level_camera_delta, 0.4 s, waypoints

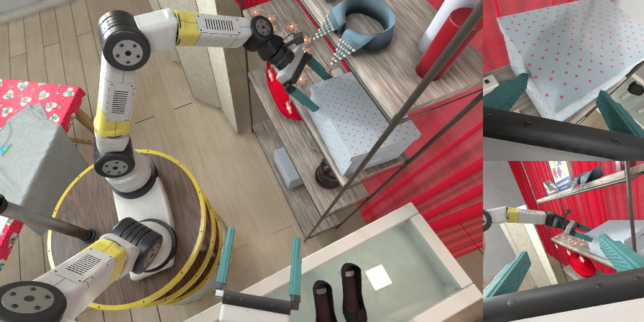R -2 552 89, 15 7 99, 99 7 -15, 110. L 187 742 560, 73 57 -37, -44 0 -90, 110. Camera 1240, -7 91 41, 100 8 0

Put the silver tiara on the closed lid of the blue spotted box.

R500500500500500500500 L495501503500500500500
